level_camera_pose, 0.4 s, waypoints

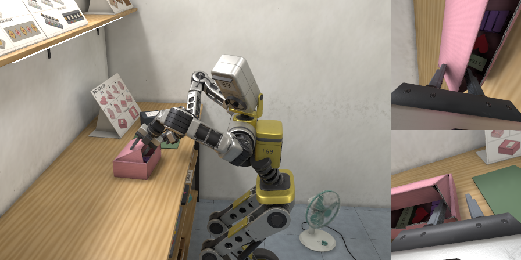R -198 779 1787, -88 44 17, 19 0 98, 46. L -256 746 1595, -60 79 12, 78 61 -15, 45. Base. Camera 863, 0 37 93, 100 0 0
R450695697412544517519500598046 L436686649440579512578561485045 B500500500

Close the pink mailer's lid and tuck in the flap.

R450696697412544518520500598046 L436687649441580512578561484045
